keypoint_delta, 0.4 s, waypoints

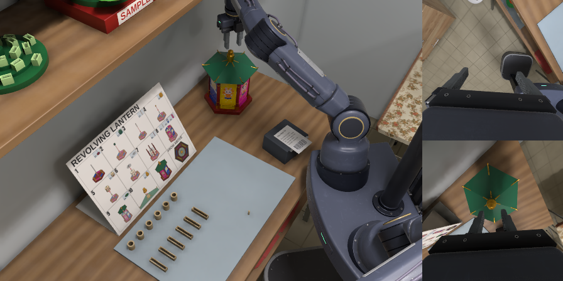R 90 972 1299, 0 100 0, 91 0 42, 38. L 198 883 222, 0 100 0, -15 0 99, 110. Base. Camera 1257, 1 76 65, 100 -1 0

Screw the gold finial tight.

R554469430454501458546501544 L501500499499500501499500501 B500500500
